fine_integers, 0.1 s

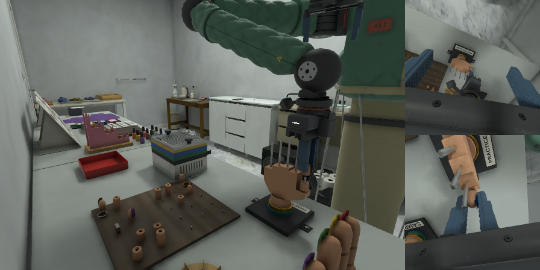R 659 -96 964, 0 1 -100, -96 27 0, 17. L 441 -134 1262, 0 0 -100, 0 100 0, 110. Base. Camera 1161 31 1167, -72 -64 -27, -66 75 -2
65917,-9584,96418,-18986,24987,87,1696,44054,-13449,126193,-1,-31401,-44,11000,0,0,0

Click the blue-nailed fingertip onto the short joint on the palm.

66017,-9462,95132,-19131,24947,2,0,44076,-13416,126192,1,-31392,-47,11000,1,-3,0
